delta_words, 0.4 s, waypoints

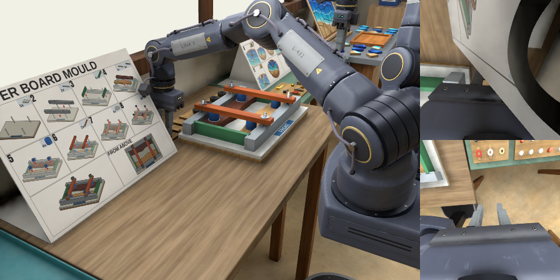R 437 322 1338, 0 100 0, 51 0 86, 31. L -131 487 1029, -2 100 -4, -86 0 51, 25. Base. Camera 515, 0 45 89, 100 0 0

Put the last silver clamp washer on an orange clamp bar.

R right 0 tipaway 0 L up 8 away 1 close 25 B500500500
